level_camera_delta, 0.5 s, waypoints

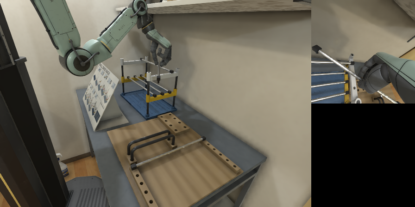R 29 189 827, -6 99 11, 100 6 -3, 7, tips 19 42 148, 31 68 150, 8 68 150, -14 52 68. Base. Camera 524, 2 46 89, 100 -5 0

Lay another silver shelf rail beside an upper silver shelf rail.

R439505651492449499493t501516495i499492498m499492497r500500500 B500500500
